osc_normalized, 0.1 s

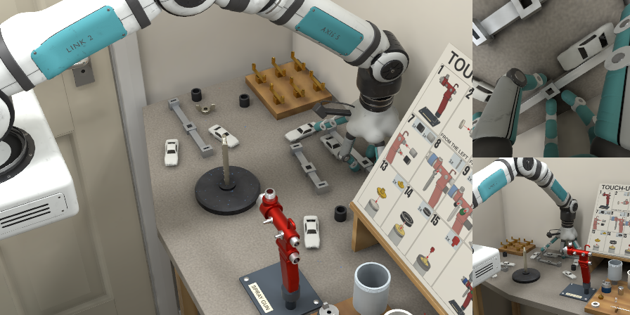R 723 -41 15, -1 8 -100, 100 7 0, 33, tips 0 -25 147, 113 -37 129, 15 20 146, -14 19 146, -113 -37 129. Base. Camera 68 -989 1030, 28 70 -66, 91 -41 -4

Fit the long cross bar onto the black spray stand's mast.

[0.000, 0.000, 0.000, 0.000, 0.000, 0.000, 0.60, 0.000, 0.013, 0.000, 0.000, 0.000, 0.000, -0.002, -0.001, 0.007, 0.000, 0.000, 0.000, 0.000, 0.000, 0.000, 0.000, 0.000, 0.000]
